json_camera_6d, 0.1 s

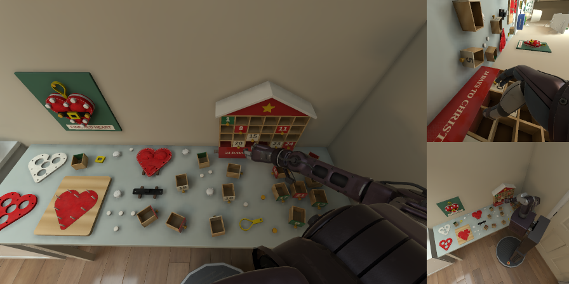R 169 40 757, 2 -19 98, -100 -2 1, 61, tips 13 3 105, 20 76 105, 5 76 106, -8 33 56, -18 32 50. Base. Head -26 52. Camera 1521, 0 -62 -78
{"arm": {"position": [0.169, 0.040, 0.757], "rotation": [-0.014, 0.981, 0.195, -1.000, -0.016, 0.012], "gripper": 0.061, "thumb": [0.013, 0.003, 0.105], "index": [0.020, 0.076, 0.105], "middle": [0.005, 0.076, 0.106], "ring": [-0.008, 0.033, 0.056], "little": [-0.018, 0.032, 0.050]}, "base": [0.000, 0.000, 0.000], "head": [-0.451, 0.902]}

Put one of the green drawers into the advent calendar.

{"arm": {"position": [0.224, 0.043, 0.746], "rotation": [-0.020, 0.985, 0.169, -1.000, -0.023, 0.017], "gripper": 0.061, "thumb": [0.013, 0.002, 0.104], "index": [0.020, 0.077, 0.105], "middle": [0.005, 0.077, 0.105], "ring": [-0.008, 0.034, 0.056], "little": [-0.018, 0.033, 0.049]}, "base": [0.000, 0.000, 0.000], "head": [-0.449, 0.901]}
